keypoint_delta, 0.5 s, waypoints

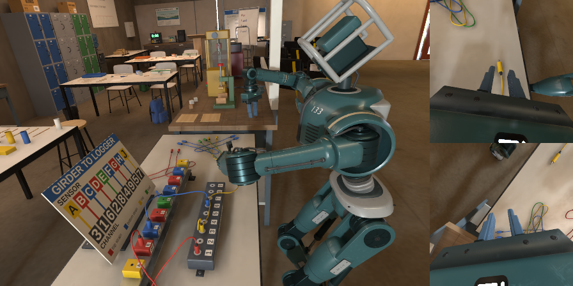R 170 453 1290, 8 99 -7, -73 1 -68, 29. L 65 619 1024, 25 64 73, 95 0 -32, 29. Base. Camera 672, -3 42 91, 100 6 0

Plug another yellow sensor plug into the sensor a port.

R500500500 L508540532500500500500500500 B500500500
